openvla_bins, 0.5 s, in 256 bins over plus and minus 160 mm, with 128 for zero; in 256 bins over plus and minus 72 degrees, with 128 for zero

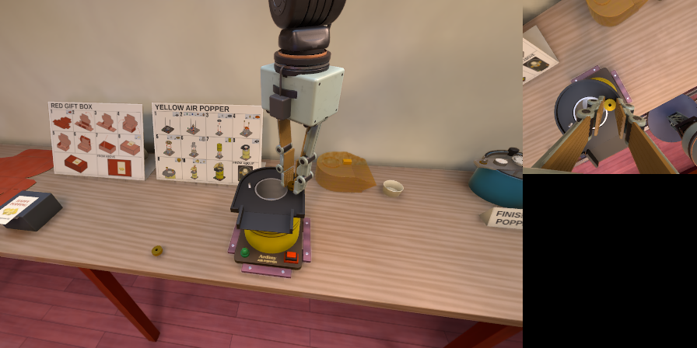R 74 12 536, 3 79 62, 69 43 -58, 24. Base. Camera 545, -3 -78 -62

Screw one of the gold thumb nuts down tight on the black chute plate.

128 128 128 131 189 176 0 128 128 128
